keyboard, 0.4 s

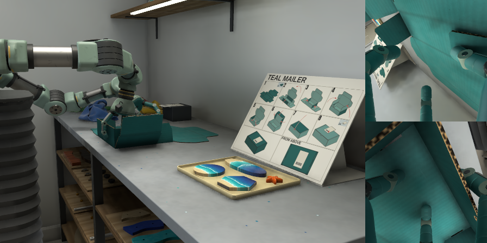R -247 307 1383, -21 97 -10, -82 -12 56, 68, tips 0 -41 147, 37 21 147, -36 21 147. L -142 268 1530, 61 54 -58, -39 84 37, 78, tips 0 46 146, 41 -24 147, -42 -24 146. Base. Camera 330, 0 18 98, 100 0 0

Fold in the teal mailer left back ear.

R> z16 L> a6 r21 w11 k1 l1 z4 thumb 0 1 0
